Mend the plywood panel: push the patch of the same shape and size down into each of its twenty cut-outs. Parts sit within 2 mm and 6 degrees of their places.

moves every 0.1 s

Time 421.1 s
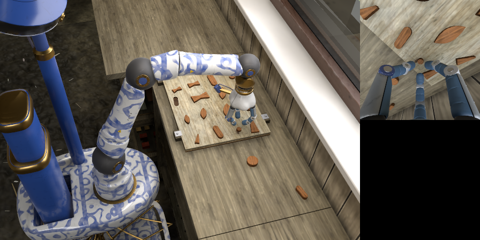C549 R552769486500600500583500556024t500480646i517510646m483510646e472705475

B500524500
B500535499
B500538499
B500532499
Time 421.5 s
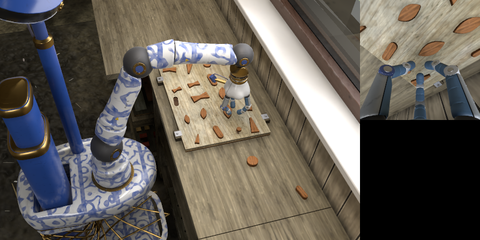C549 R548769500500600500583500556024t500480646i517510646m483510646e469705487

B500521500
hold
hold
hold
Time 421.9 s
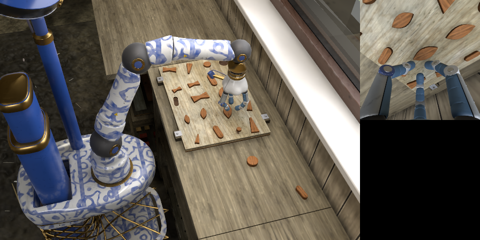C549 R547769503500600500583500556024t500480646i517510646m483510646e467705493

hold
hold
hold
B500498500
B500488500
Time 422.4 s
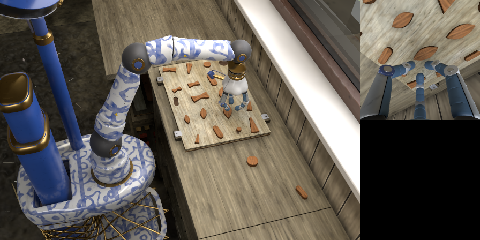C549 R547769503500600500583500556024t500480646i517510646m483510646e467705492

B500474500
B500463500
B500461500
B500468501
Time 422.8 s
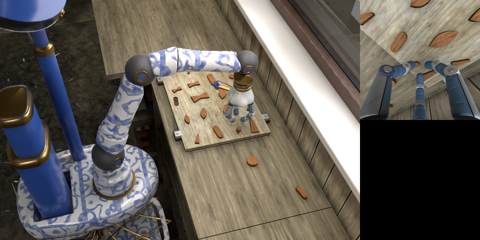C549 R551769488500600500583500556024t500480646i517510646m483510646e471705479

B500482501
hold
hold
hold
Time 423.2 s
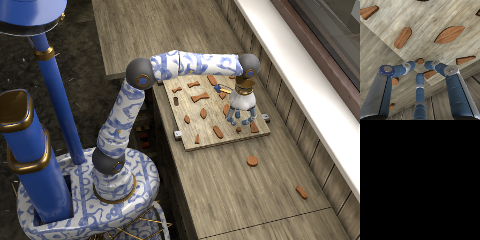C549 R552769486500600500583500556024t500480646i517510646m483510646e472705475

hold
hold
hold
B500504500
B500515500
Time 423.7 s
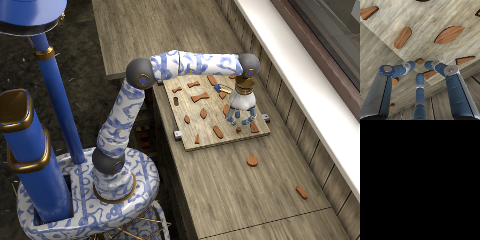C549 R552769487500600500583500556024t500480646i517510646m483510646e472705475

B500527500
B500535499
B500536499
B500531500
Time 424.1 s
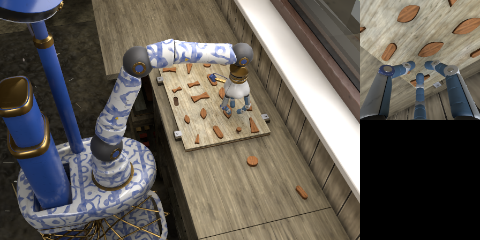C549 R548769501500600500583500556024t500480646i517510646m483510646e468705488

B500519500
hold
hold
hold
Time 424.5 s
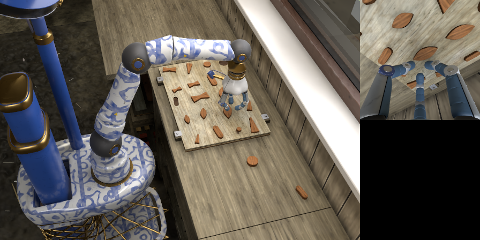C549 R547769504500600500583500556024t500480646i517510646m483510646e467705493

hold
hold
B500499500
B500492500
B500479500
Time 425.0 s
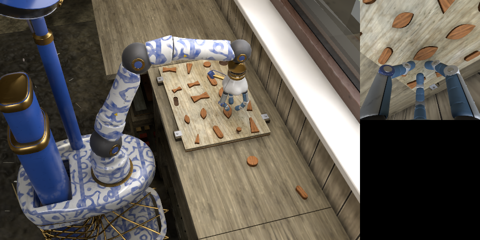C549 R547769503500600500583500556024t500480646i517510646m483510646e467705492

B500466501
B500461501
B500465501
B500477500
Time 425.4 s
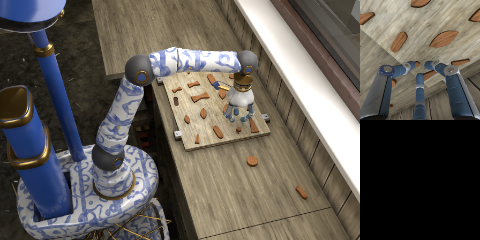C549 R551769488500600500583500556024t500480646i517510646m483510646e471705477

hold
hold
hold
hold
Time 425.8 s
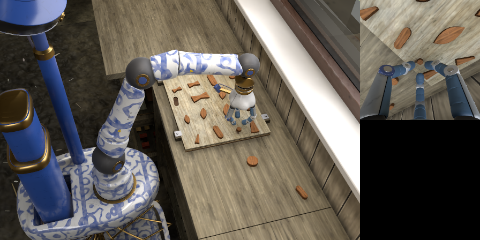C549 R552769486500600500583500556024t500480646i517510646m483510646e472705475

hold
hold
B500502500
B500511500
B500524500
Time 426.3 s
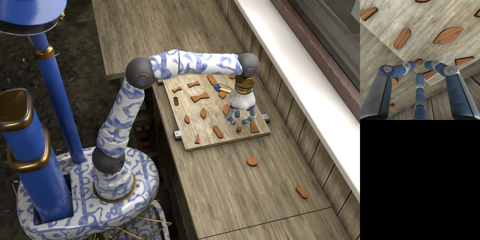C549 R552769487500600500583500556024t500480646i517510646m483510646e471705477

B500534500
B500536501
B500531501
B500520500
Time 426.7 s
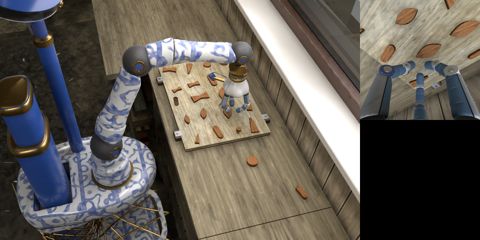C549 R548769502500600500583500556024t500480646i517510646m483510646e468705491

hold
hold
hold
hold
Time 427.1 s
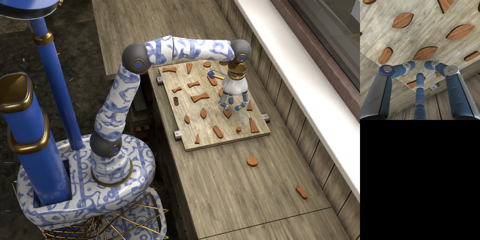C549 R547769504500600500583500556024t500480646i517510646m483510646e467705492

hold
hold
B500497500
B500487500
B500473500
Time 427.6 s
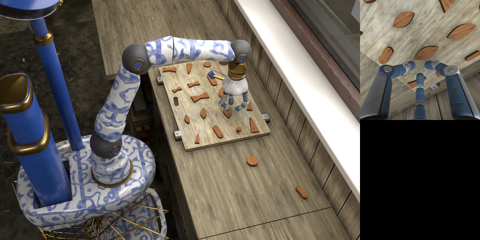C549 R548769502500600500583500556024t500480646i517510646m483510646e468705490

B500462500
B500460499
B500468499
B500483500
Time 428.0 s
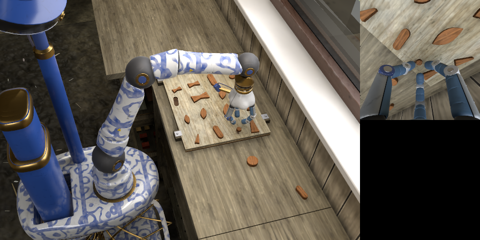C549 R552769487500600500583500556024t500480646i517510646m483510646e472705475

hold
hold
hold
hold
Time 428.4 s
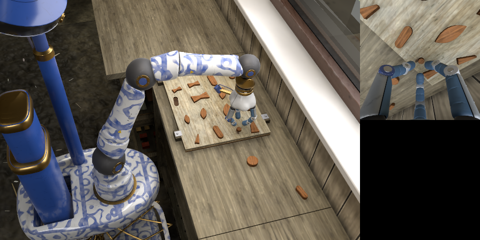C549 R552769485500600500583500556024t500480646i517510646m483510646e472705474

hold
B500502500
B500510500
B500522500
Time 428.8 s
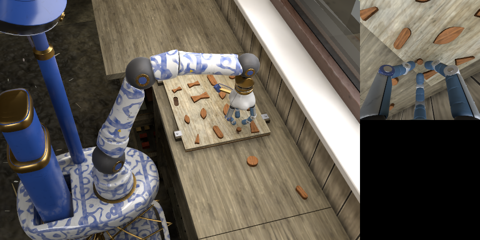C549 R552769486500600500583500556024t500480646i517510646m483510646e472705476

B500533500
B500537499
B500534499
B500524500
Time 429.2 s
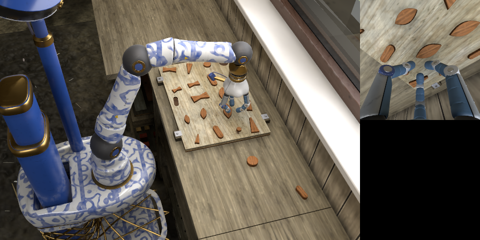C549 R548769501500600500583500556024t500480646i517510646m483510646e468705490

B500511500
hold
hold
hold
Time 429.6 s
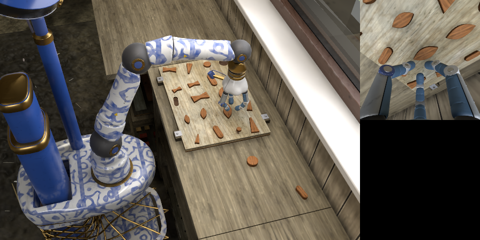C549 R547769503500600500583500556024t500480646i517510646m483510646e467705492

hold
hold
B500496500
B500484500
B500470500
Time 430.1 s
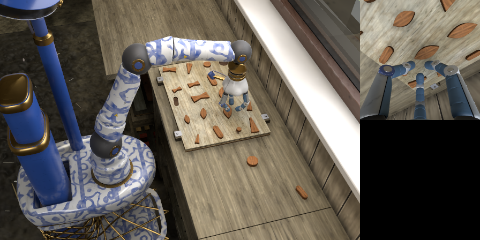C549 R548769501500600500583500556024t500480646i517510646m483510646e468705490

B500462500
B500463500
B500472500
B500486500
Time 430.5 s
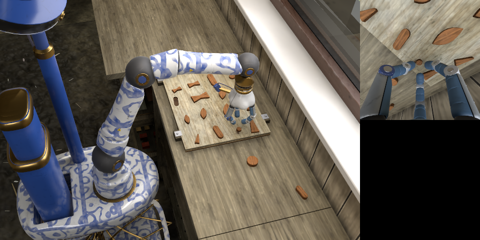C549 R552769486500600500583500556024t500480646i517510646m483510646e472705475

hold
hold
hold
hold
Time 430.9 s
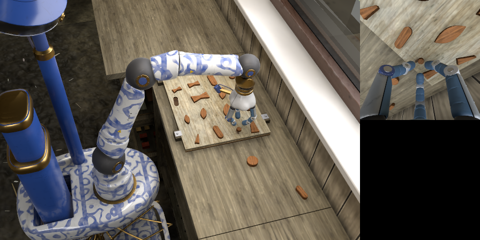C549 R552769486500600500583500556024t500480646i517510646m483510646e472705475

hold
B500503500
B500512500
B500525500
B500534500
